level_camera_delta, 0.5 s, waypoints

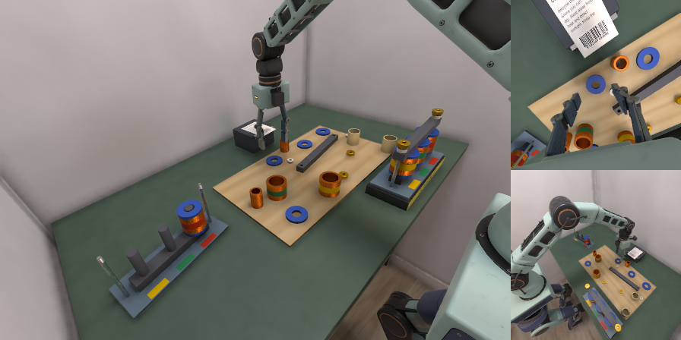R 24 380 711, 0 100 0, 89 0 45, 72. Base. Camera 1276, -5 57 82, 100 9 0

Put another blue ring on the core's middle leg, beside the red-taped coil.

R499564500500500500500 B500500500
